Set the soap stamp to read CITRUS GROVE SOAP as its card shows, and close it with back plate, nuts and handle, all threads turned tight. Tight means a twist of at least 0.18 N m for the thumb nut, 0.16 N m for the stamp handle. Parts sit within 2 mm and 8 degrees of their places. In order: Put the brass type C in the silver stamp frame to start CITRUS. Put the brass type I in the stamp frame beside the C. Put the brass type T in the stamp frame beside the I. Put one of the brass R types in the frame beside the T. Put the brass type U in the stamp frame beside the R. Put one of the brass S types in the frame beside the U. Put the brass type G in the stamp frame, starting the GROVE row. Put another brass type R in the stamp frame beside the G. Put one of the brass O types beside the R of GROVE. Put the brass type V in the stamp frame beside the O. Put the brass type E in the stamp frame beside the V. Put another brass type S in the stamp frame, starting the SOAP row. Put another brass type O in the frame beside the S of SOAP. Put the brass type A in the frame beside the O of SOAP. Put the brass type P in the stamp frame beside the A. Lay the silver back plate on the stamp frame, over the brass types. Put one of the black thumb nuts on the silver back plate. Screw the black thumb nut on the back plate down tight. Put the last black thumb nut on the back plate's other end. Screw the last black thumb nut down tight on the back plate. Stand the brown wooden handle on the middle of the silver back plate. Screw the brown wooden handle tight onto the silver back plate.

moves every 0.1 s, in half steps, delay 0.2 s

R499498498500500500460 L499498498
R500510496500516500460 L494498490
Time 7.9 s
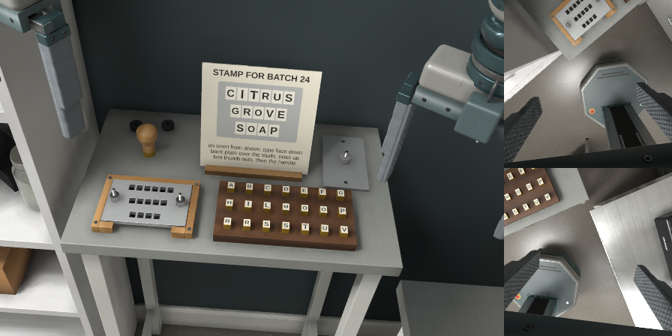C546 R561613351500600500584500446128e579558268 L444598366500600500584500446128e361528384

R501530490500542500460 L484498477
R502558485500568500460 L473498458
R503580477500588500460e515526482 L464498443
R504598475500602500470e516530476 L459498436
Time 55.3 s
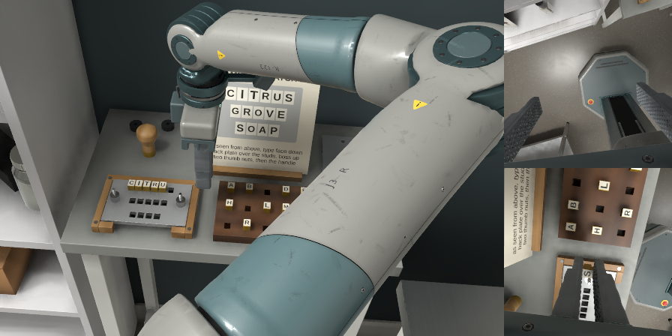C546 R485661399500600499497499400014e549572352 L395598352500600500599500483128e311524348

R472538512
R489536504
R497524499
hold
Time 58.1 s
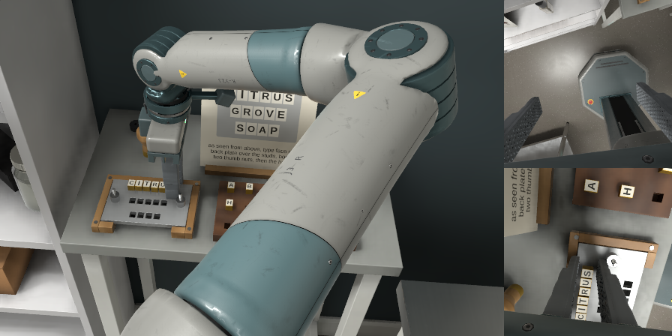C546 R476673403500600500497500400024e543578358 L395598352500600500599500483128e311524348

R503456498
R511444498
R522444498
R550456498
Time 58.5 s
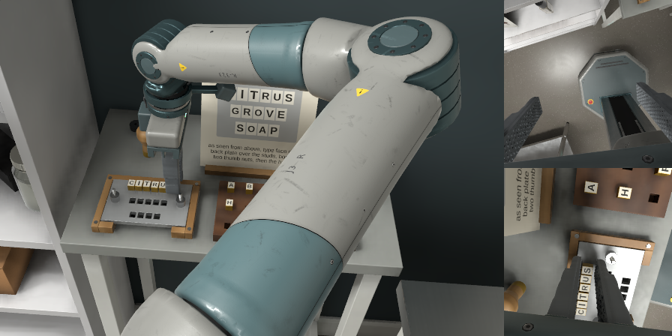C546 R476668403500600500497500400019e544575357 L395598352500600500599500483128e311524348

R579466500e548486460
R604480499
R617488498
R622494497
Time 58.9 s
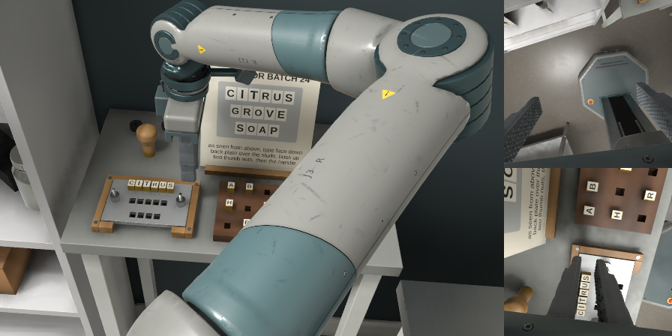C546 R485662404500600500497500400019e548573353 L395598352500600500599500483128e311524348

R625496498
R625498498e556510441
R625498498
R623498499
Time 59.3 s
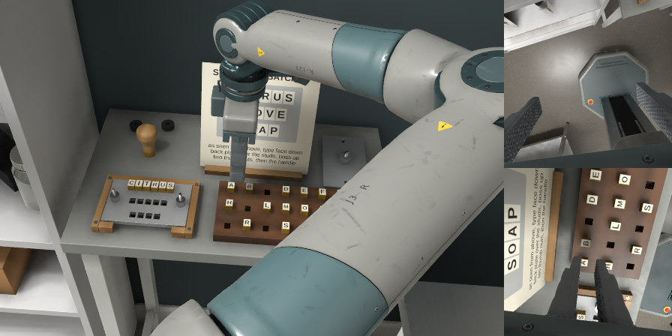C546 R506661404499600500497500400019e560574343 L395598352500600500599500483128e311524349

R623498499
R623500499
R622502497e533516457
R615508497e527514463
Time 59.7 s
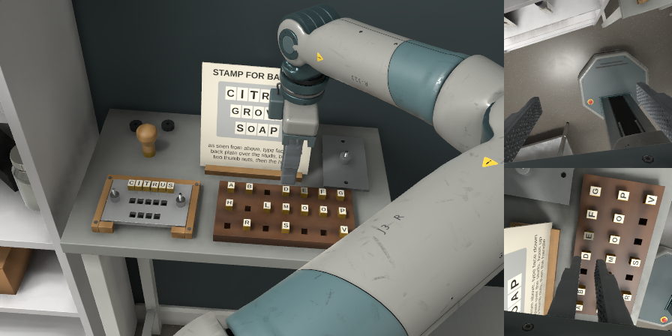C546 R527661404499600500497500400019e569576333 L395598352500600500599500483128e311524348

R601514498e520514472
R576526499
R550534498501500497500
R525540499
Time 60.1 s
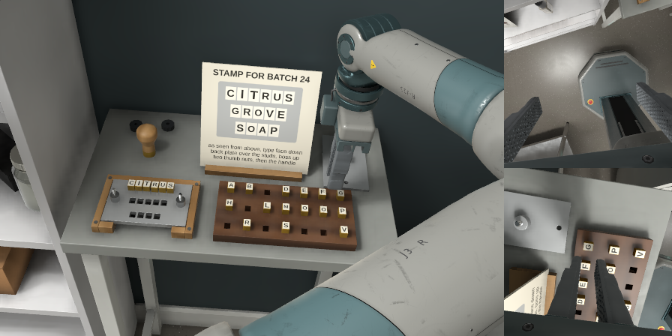C546 R546663404499600500497500400019e574579325 L395598352500600500599500483128e311524348

R509538499
R502534499
R497526499
R498518497
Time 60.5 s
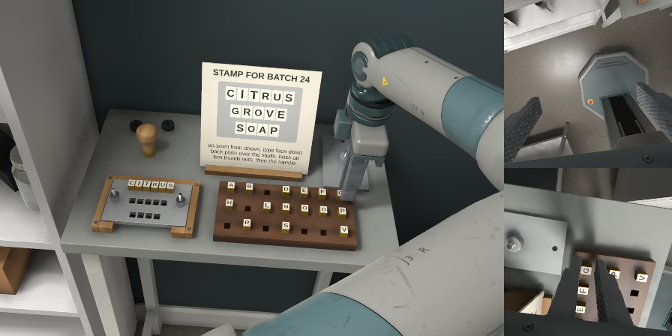C546 R551671404500600500497500400019e575583324 L395598352500600500599500483128e311524348

hold
hold
hold
hold
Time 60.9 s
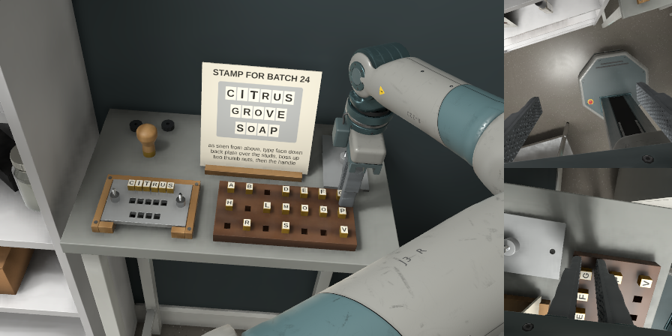C546 R551673403500600500497500400019e575584325 L395598352500600500599500483128e311524348

hold
R497496499
R496496500
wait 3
R499496498500500500489
hold
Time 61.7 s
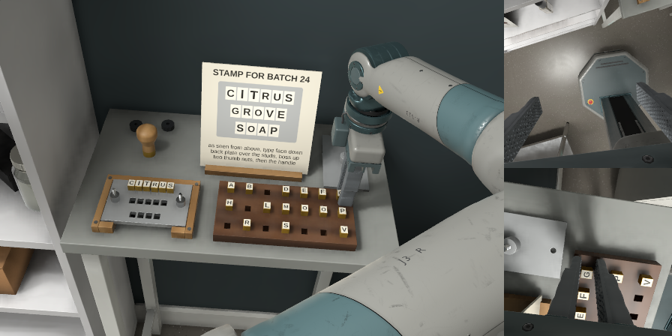C546 R550673404500600500497500400019e575584325 L395598352500600500599500483128e311524348

hold
hold
R499494498
R499478498
R496458498
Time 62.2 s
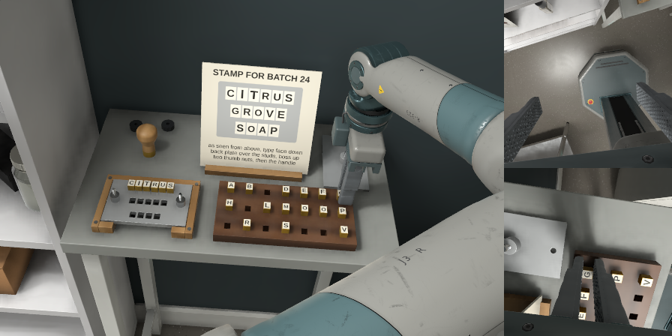C546 R550673404500600500497500400014e575584325 L395598352500600500599500483128e311524348

R489444497
R474442495
R447448492e489470509
R418458491e481472523
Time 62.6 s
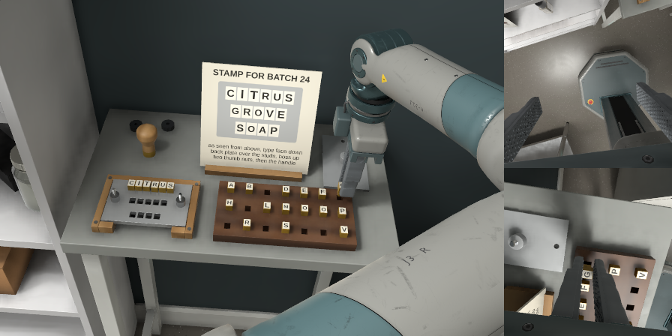C546 R550667404500600500497500400014e575582324 L395598352500600500599500483128e311524348

R393474489e474474534
R379486488e469480542
R370494489e464486549
R367496488e461486551
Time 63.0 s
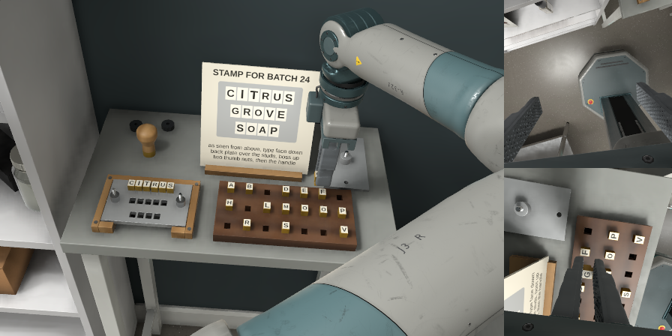C546 R536661403500600500497500400014e573577326 L395598352500600500599500483128e311524348

R366496486e453486558
R366498486e446484562
R366498486
R366498486
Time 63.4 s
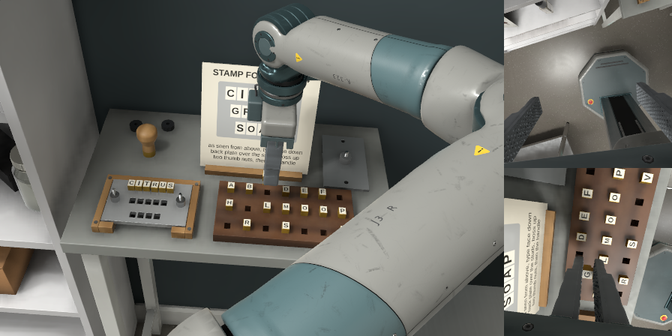C546 R511660401501600500497500400014e564573337 L395598352500600500599500483128e311524348

R368498485
R368498485e427486565
R368498485
R369500487
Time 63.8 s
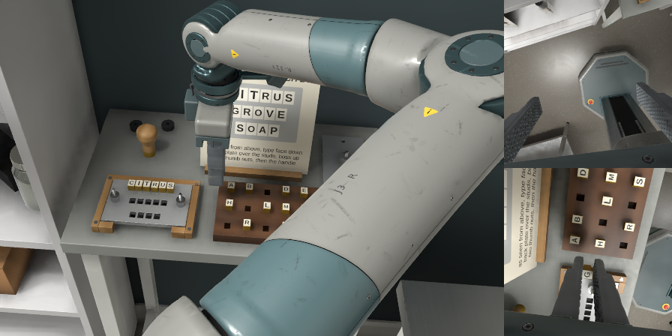C546 R492660399501600500497500400014e556572346 L395598352500600500599500483128e311524348

R378504486
R392514487
R418526491
R445534493e456516531
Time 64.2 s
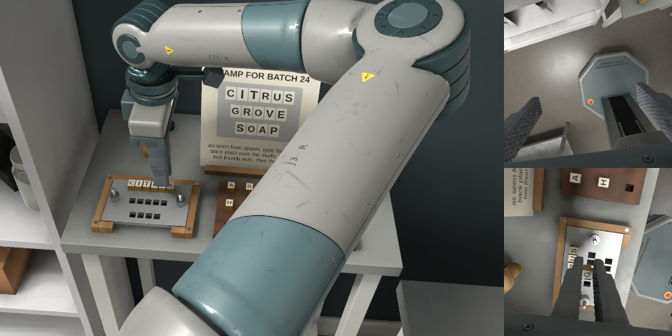C546 R470661397501600500497500400014e543570356 L395598352500600500599500483128e311524348

R469538495
R488534495
R498524497
hold
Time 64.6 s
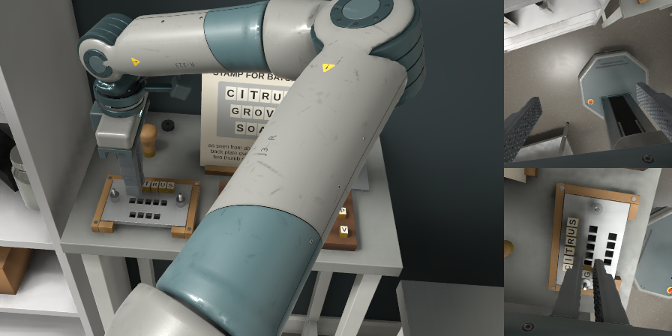C546 R461667396500600500497500400014e534572362 L395598352500600500599500483128e311524348

hold
hold
hold
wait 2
R503498498
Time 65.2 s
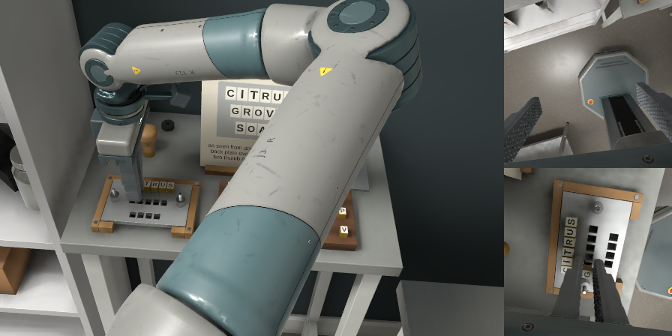C546 R460669396500600500497500400014e534574363 L395598352500600500599500483128e311524348

hold
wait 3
R501502497
R500506496
R500512496
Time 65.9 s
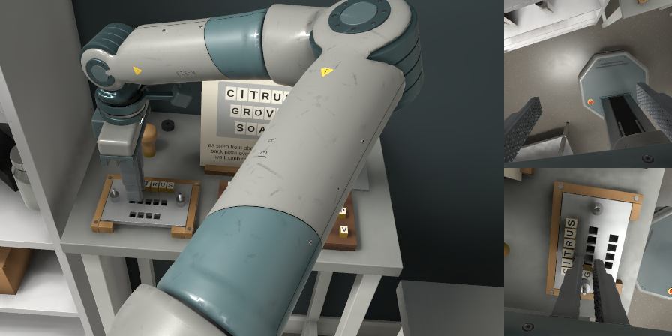C546 R461669396500600500497500400014e534574363 L395598352500600500599500483128e311524348

R499516498
R499518498
R501518497
R501512497
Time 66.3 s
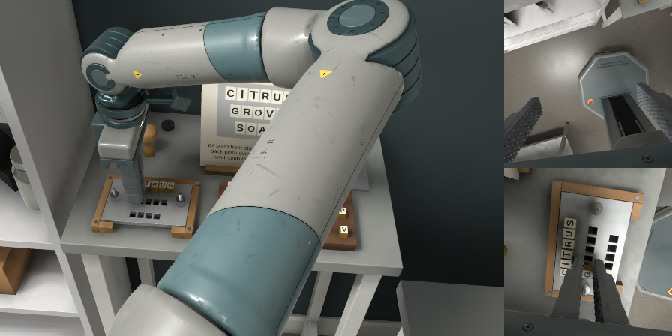C546 R461671396500600500497500400014e534575363 L395598352500600500599500483128e311524348

hold
hold
hold
R502500499500500500510
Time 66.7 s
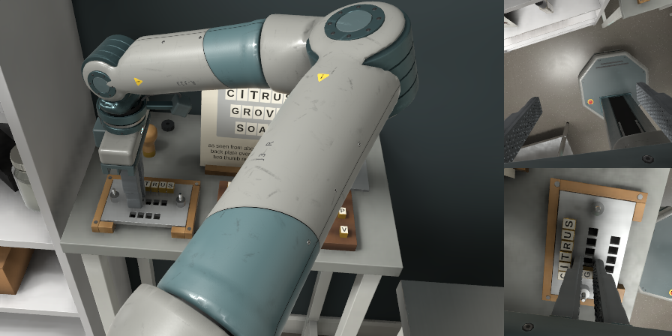C546 R461673396500600500497500400014e533576364 L395598352500600500599500483128e311524348

R502500499500500500505
hold
hold
R501486497
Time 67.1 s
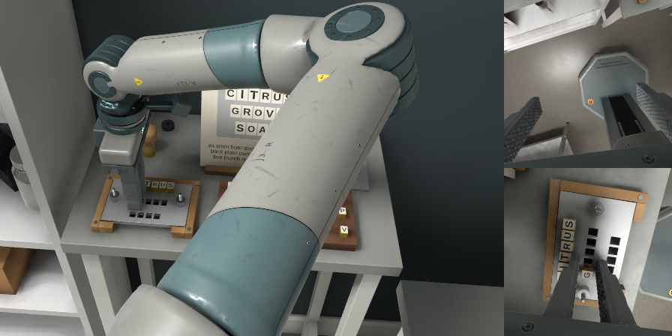C546 R461674396500600500497500400019e534577364 L395598352500600500599500483128e311524348

R500466496
R504448495
R513444495
R532450491
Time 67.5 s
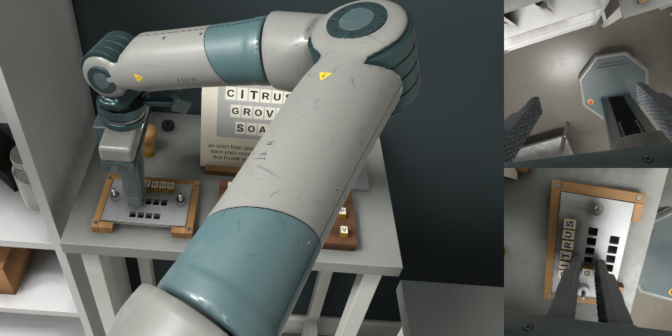C546 R461671396500600500497500400019e534576364 L395598352500600500599500483128e311524348

R559460486e550476463
R584470480e568482450
R601482475e583492439
R611492471e588504433
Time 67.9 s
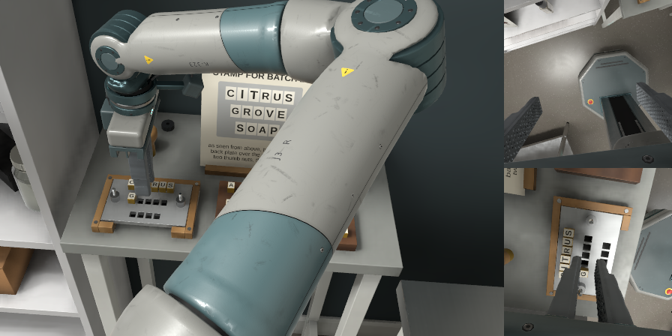C546 R467663395500600500497500400019e538571360 L395598352500600500599500483128e311524348

R615496471500500500500e586510430
R616498473e583510425
R615500471
R609504472
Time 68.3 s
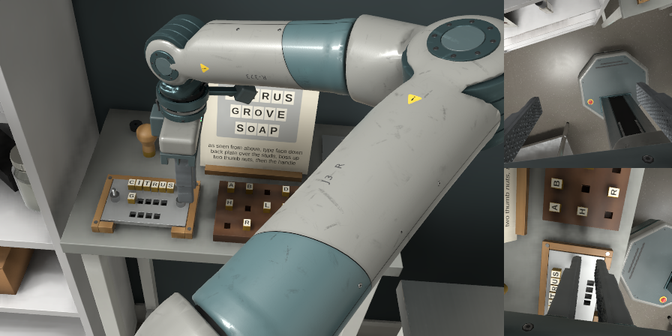C546 R485661391500600500497500400019e553570348 L395598352500600500599500483128e311524348

R600512473
R583522479
R558532484
R534538491
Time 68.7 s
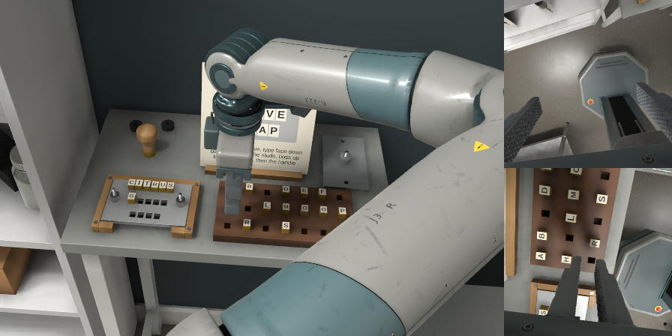C546 R504663386499600500497500400019e566573335 L395598352500600500599500483128e311524348

R514540496e502518503
R503538498e498514508
R499532498
R499524498
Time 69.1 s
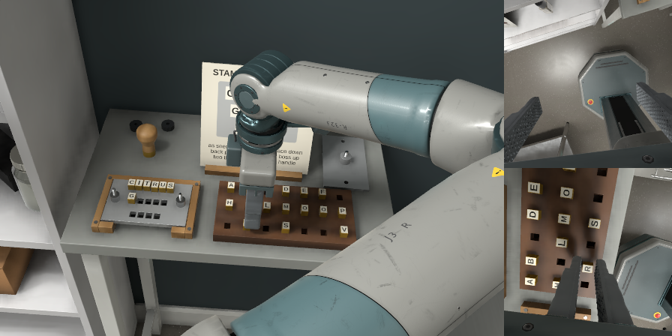C546 R510670385500600500497500400019e570578331 L395598352500600500599500483128e311524348

hold
hold
hold
hold
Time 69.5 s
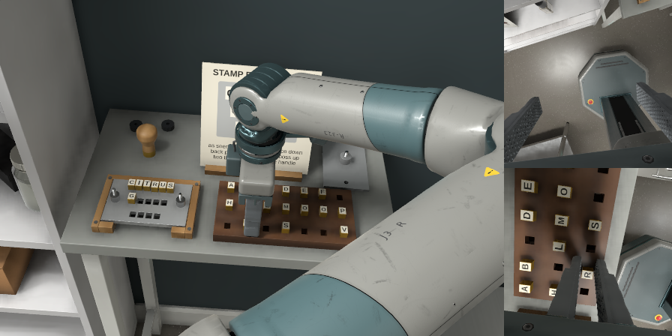C546 R510673385500600500497500400019e570579331 L395598352500600500599500483128e311524348

hold
hold
R497498499
hold
hold
hold
R498498497500500500488
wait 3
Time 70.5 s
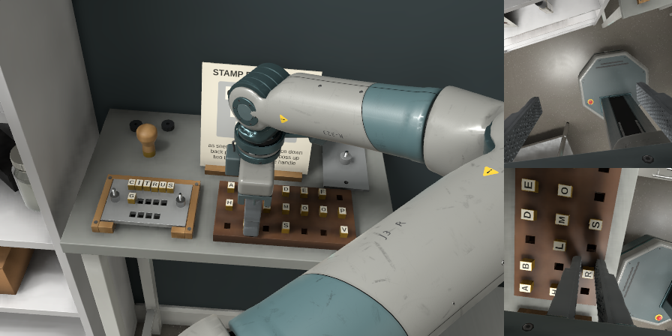C546 R510673385500600500497500400015e570579332 L395598352500600500599500483128e311524348

R499494498
R499478498
R497458499
R489444502
R476440503
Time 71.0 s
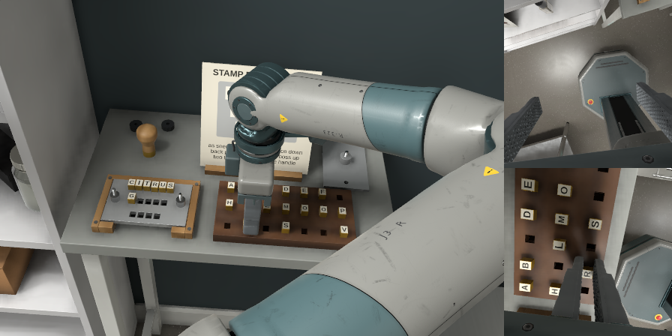C546 R509672385500600500497500400014e570578331 L395598352500600500599500483128e311524348

R448448510e467466534
R418458519e448466557
R392474525e428472578
R375488528e415480588
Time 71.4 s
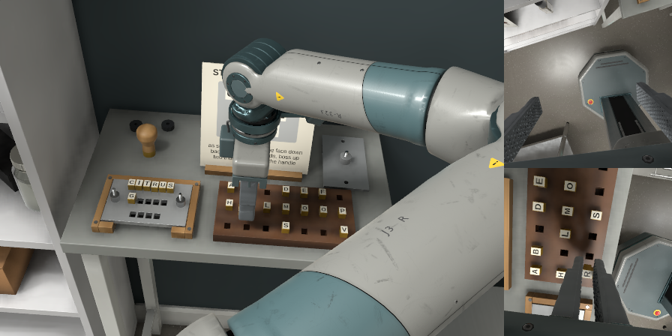C546 R506663386500600500497500400014e568574332 L395598352500600500599500483128e311524348

R367494528
R367498528
R375504525
R390514523
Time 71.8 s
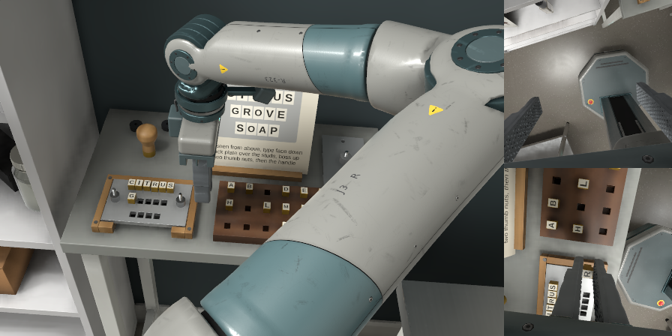C546 R484660391500600500497500400014e551569350 L395598353500600500599500483128e311524348

R415526518
R443536510e451520539
R470538504e470520525
R488534500
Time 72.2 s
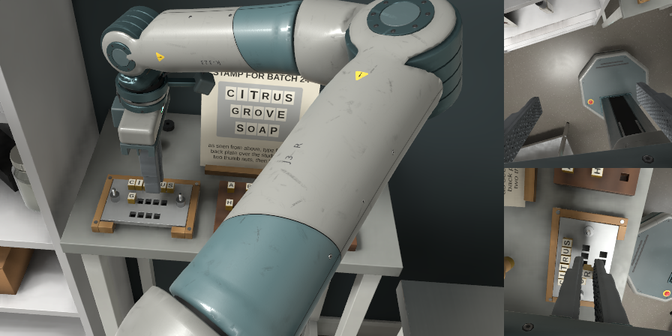C546 R468663395501600499497499400014e540571358 L395598352500600500599500483128e311524348

R497524499
hold
hold
R501498497
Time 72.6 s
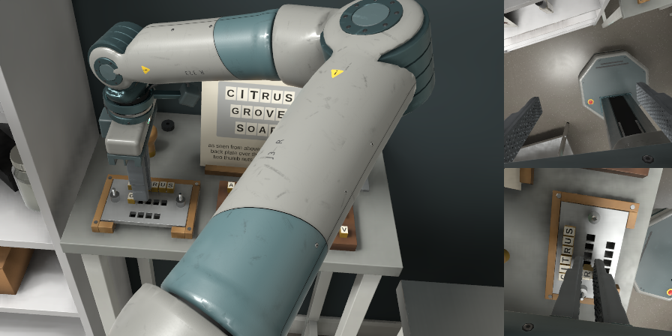C546 R464669396500600500497500400014e536573362 L395598352500600500599500483128e311524348

hold
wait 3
R503498498
hold
hold
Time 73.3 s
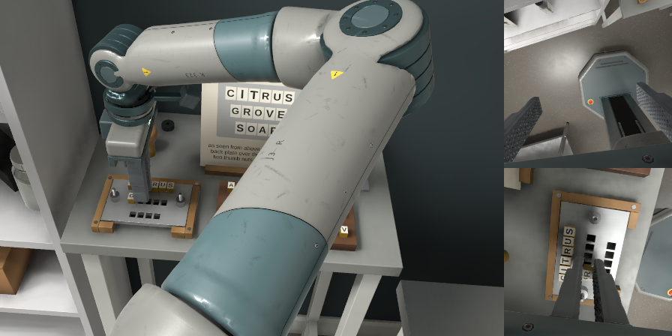C546 R464669396500600500497500400014e536574362 L395598352500600500599500483128e311524348

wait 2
R499502498
R500506500
R500512500500502500500
R502516499
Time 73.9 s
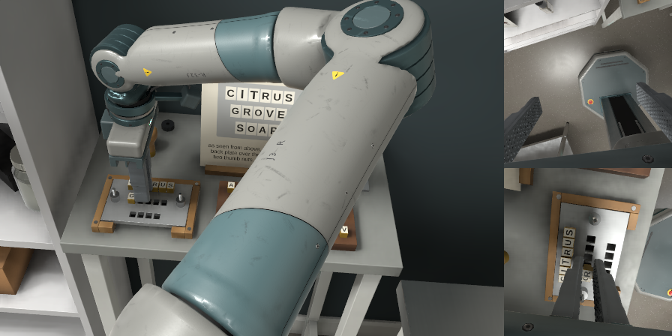C546 R464669396500600500497500400014e537574362 L395598352500600500599500483128e311524348

R501518497
R501518497
R501512497
hold
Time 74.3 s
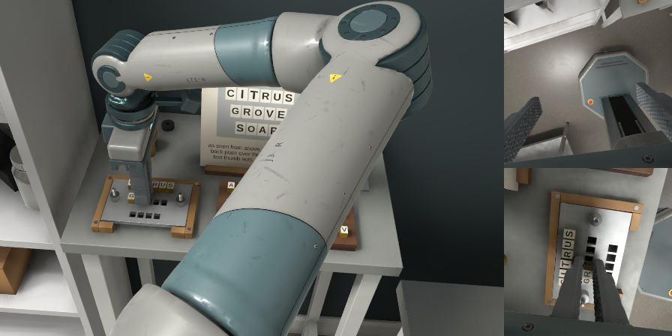C546 R464672396500600500496500400014e536576362 L395598352500600500599500483128e311524348

hold
hold
R501498497500500500510
R501498497500500500505
hold
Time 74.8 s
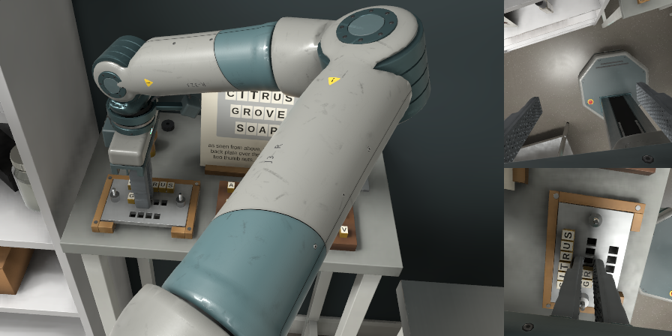C546 R464674396500600500496500400014e536577362 L395598352500600500599500483128e311524348

hold
R501496497
R501478497
R502458499
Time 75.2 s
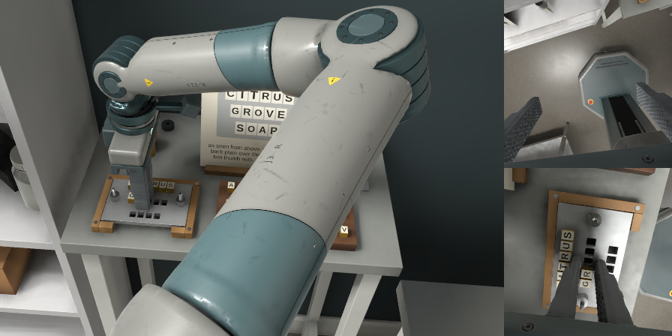C546 R464673396500600500496500400019e536576362 L395598352500600500599500483128e311524348

R511444498
R526442496
R555452495e544474465
R586464496e564482451
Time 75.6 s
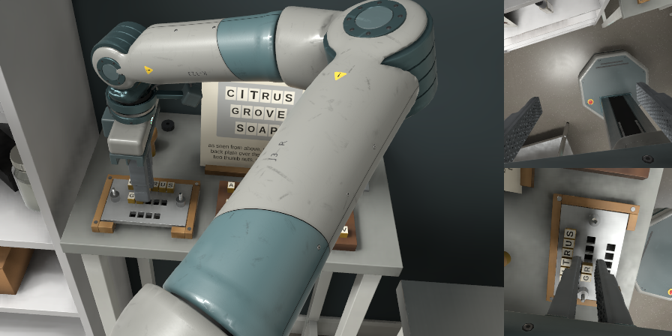C546 R465667396500600500496500400019e537574361 L395598352500600500599500483128e311524348

R613478494e580494439
R629488493e586508433
R633496493e587512427
R636498494e582514426
